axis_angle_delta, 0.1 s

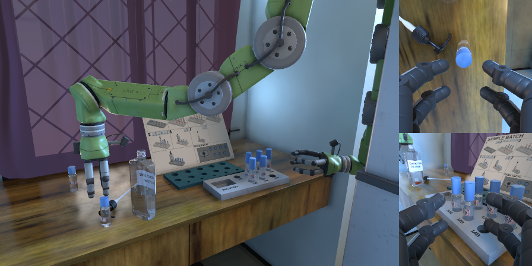R 306 -127 857, 60 80 0, 80 -60 4, 45, tips 18 -31 146, 18 31 146, -18 31 146, -18 -31 146. L 376 561 874, -1 0 -100, -100 8 1, 38, tips 18 27 147, 18 -27 147, -18 -27 146, -18 27 146. Base. Camera -347 646 1206, 85 -47 -25, -48 -88 1

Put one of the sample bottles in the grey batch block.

right position: -1.0 0.3 -0.5; rotation: 0.37 0.73 0.58 3.0; gripper: 4.5; thumb: 0.0 0.1 0.0; index: 0.0 -0.1 0.0; middle: 0.0 0.0 0.0; ring: 0.0 0.0 0.1
left position: 0.0 -0.1 -0.1; gripper: 3.8; thumb: 0.0 0.0 0.0; index: 0.0 0.0 0.0; middle: 0.0 0.0 0.0; ring: 0.0 0.0 0.0
base: 0.0 0.0 0.0
